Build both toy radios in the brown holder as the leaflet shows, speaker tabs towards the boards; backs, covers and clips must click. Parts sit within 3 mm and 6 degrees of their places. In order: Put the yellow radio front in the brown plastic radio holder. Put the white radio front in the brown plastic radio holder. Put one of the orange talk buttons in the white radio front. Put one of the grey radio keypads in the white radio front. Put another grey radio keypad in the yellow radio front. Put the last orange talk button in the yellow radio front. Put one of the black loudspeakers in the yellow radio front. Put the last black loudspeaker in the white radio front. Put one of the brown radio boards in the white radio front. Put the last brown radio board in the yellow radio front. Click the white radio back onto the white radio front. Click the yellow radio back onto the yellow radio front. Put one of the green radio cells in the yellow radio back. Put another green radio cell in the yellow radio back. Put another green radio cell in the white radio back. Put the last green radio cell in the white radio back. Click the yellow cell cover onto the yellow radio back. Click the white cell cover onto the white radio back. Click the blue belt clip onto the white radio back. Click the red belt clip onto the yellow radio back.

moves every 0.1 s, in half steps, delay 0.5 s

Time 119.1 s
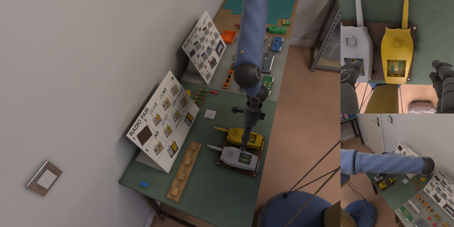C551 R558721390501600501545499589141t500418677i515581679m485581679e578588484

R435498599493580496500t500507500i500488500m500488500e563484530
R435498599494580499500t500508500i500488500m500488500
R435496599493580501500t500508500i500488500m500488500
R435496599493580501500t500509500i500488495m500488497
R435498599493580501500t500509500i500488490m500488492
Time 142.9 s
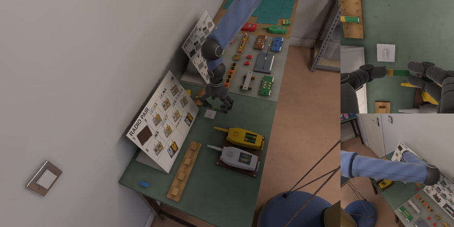C551 R530723422501600501591500458040t500468659i515528659m485532660e592586492

R543496369e425534441
R542498375e424536434
R538500387e429534432
R533506402
R523514424498500499500
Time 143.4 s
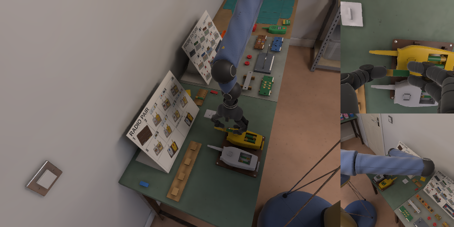C551 R540723392502600500591498459040t500468659i515528659m485532660e578591484

R516520452
R509520478
R504514493
R501506498
hold
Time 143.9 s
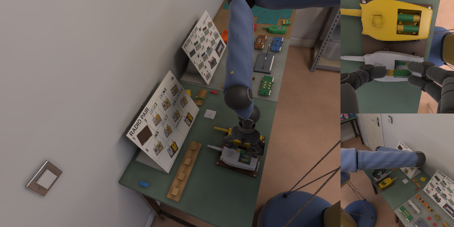C551 R549725362502600499591498459040t500468659i515528659m485533660e556602463

hold
hold
R502506496502502501500
R503514495504506502500
R503516495
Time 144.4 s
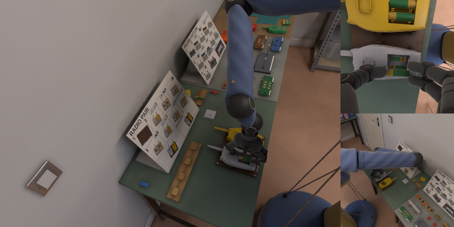C551 R550728359502600499591497459040t500468659i515528659m485533660e555606461

R502512496
R501506498
hold
hold
R502498501
hold
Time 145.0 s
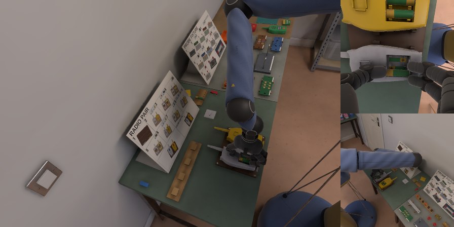C551 R550732359502600500590498456040t500468659i515528659m485533660e555608459

hold
hold
Rt500502499m500497499
Rt500499500m500499500
Rt500498500i500502500m500502500
Rt500497500i500503500m500503501
